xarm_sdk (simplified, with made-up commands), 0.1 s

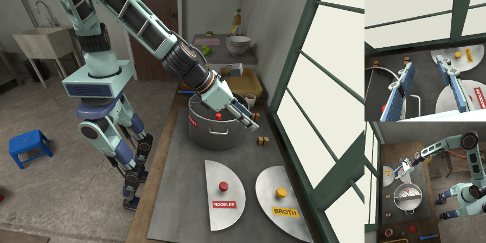R 619 -295 252, 73 9 -68, 11 -99 -1, 52. Base. Camera 462 -736 587, -8 78 -63, 100 9 -3
arm.set_servo_cartesian([619.0, -295.5, 252.2, -179.4, -47.4, 6.1])
arm.set_gripper_position(320)
base.move(0.0, 0.0, 0.0)

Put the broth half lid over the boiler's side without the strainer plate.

arm.set_servo_cartesian([641.4, -332.3, 240.9, -179.7, -47.8, 6.3])
